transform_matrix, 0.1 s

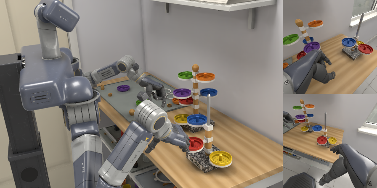R 322 -291 1072, -13 48 -87, 99 12 -8, 96, tips 15 -12 123, 21 106 124, 4 106 125, -13 107 122, -28 104 102. L 453 105 1034, -6 -47 -88, -99 14 -1, 14, tips 15 -26 124, 15 -68 125, 7 -43 73, -10 -41 65, -22 -40 59. Base. Camera -12 -1152 1631, 28 89 -37, 94 -32 -7
right matrix: -0.064 0.989 -0.132 0.322 0.871 0.120 0.476 -0.291 0.486 -0.085 -0.870 1.072; gripper: 0.096; thumb: 0.015 -0.012 0.123; index: 0.021 0.106 0.124; middle: 0.004 0.106 0.125; ring: -0.013 0.107 0.122; little: -0.028 0.104 0.102
left matrix: -0.124 -0.990 -0.061 0.453 -0.872 0.138 -0.470 0.105 0.474 -0.005 -0.881 1.034; gripper: 0.014; thumb: 0.015 -0.026 0.124; index: 0.015 -0.068 0.125; middle: 0.007 -0.043 0.073; ring: -0.010 -0.041 0.065; little: -0.022 -0.040 0.059
base: 0.000 0.000 0.000

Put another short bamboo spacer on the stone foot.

right matrix: -0.064 0.989 -0.132 0.322 0.872 0.119 0.476 -0.291 0.486 -0.085 -0.870 1.072
left matrix: 0.005 -1.000 0.005 0.457 -0.882 -0.007 -0.471 0.157 0.471 -0.002 -0.882 1.018; gripper: 0.015; index: 0.015 -0.069 0.125; middle: 0.007 -0.043 0.074; ring: -0.010 -0.040 0.065
